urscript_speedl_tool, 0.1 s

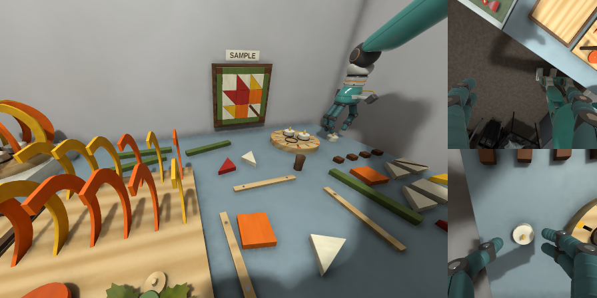R 432 199 537, 1 100 0, -96 1 -28, 54, tips 0 -36 146, 12 35 147, -12 35 146. L -396 -82 -223, 0 100 0, 70 0 72, 126, tips 0 75 145, 12 -74 147, -12 -74 147. Base. Head -46 29. Camera 234, 0 48 88, 100 0 0

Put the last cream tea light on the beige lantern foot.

speedl(in_tool([0.000, 0.000, 0.000, 0.00, 0.00, 0.00]), a=5) # right
rq_move(144) # right
set_thumb([0.000, 0.000, 0.000]) # right
set_index([0.000, 0.000, 0.000]) # right
set_middle([0.000, 0.000, 0.000]) # right
speedl(in_tool([0.000, 0.000, 0.000, 0.00, 0.00, 0.00]), a=5) # left
rq_move(0) # left
set_thumb([0.000, 0.000, 0.000]) # left
set_index([0.000, 0.000, 0.000]) # left
set_middle([0.000, 0.000, 0.000]) # left
set_base([0.000, 0.000, 0.00])
set_head([0.00, 0.00])
